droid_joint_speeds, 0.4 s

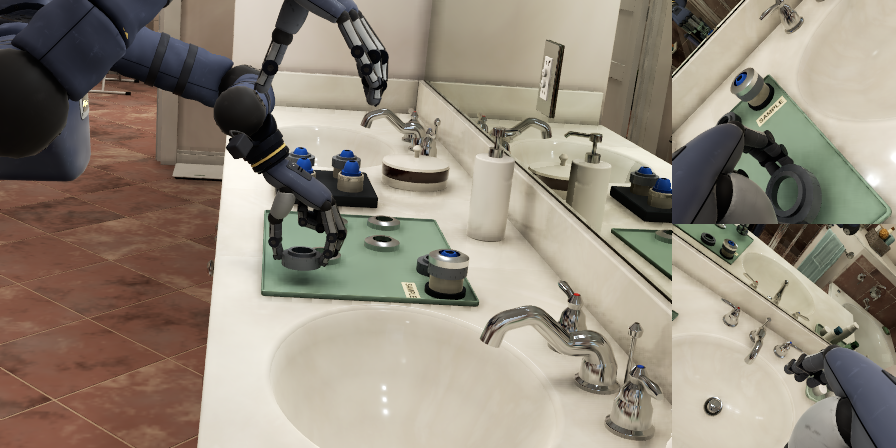R joints 87 88 -41 119 -92 102 -141, 391 -420 335, 0 0 -100, 98 -20 0, 96, tips 15 -12 123, 21 106 124, 4 106 125, -13 107 122, -28 104 102. L joints 72 3 -88 105 36 -92 83, 441 -130 46, 0 0 -100, -96 27 0, 50, tips 15 -13 125, 23 -78 125, 6 -78 125, -10 -40 61, -21 -39 55. Torso joints 711. Base. Camera 202 -1426 497, 20 93 -29, 98 -19 8

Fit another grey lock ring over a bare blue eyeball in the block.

[-0.01, 0.01, 0.00, 0.00, 0.00, -0.02, 0.00, 0.00, 0.000, 0.000, 0.000, 0.000, 0.000, 0.000, 0.000, 0.000, 0.000, 0.000, 0.000, 0.000, 0.000, 0.000, 0.000, 0.19, 0.45, 0.07, 0.39, 0.25, -0.54, 0.73, 0.63, 0.000, 0.000, 0.000, 0.000, 0.000, 0.000, 0.000, 0.000, 0.000, 0.000, -0.002, -0.007, -0.003, -0.002, -0.007, 0.002, 0.000, 0.000, 0.000]
